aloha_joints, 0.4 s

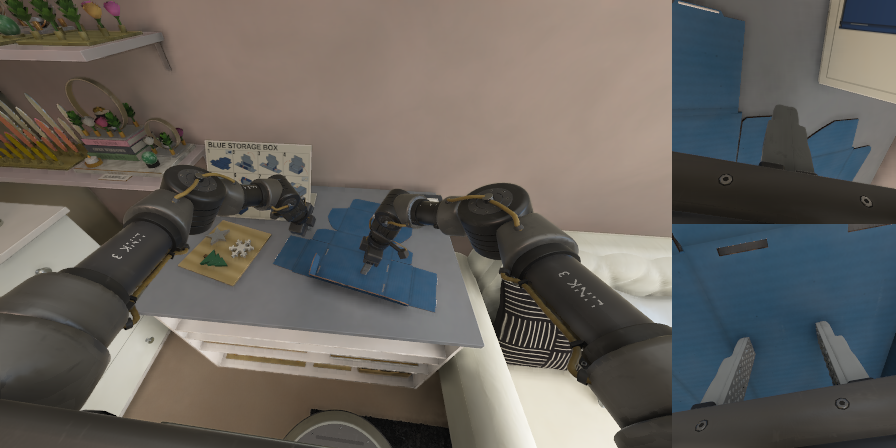R joints 82 -1 -125 53 -44 17 73, 615 -41 16, 3 21 -98, -99 15 0, 58. L joints 82 12 -123 53 -35 -3 37, 740 181 42, 46 -9 -88, 86 -19 47, 0. Torso joints 804. Base. Head 6 45. Camera 126 9 693, 70 8 -71, 11 -99 0
[1.427, 0.208, -2.139, 0.918, -0.609, -0.058, 0.640, 0.00, 1.433, -0.016, -2.188, 0.932, -0.776, 0.302, 1.266, 0.53, 0.804, 0.000, 0.000, 0.000, 0.110, 0.794]

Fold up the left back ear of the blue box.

[1.416, 0.195, -2.141, 0.883, -0.605, -0.041, 0.632, 0.00, 1.403, -0.030, -2.201, 0.893, -0.761, 0.314, 1.253, 0.54, 0.803, 0.000, 0.000, 0.000, 0.110, 0.793]
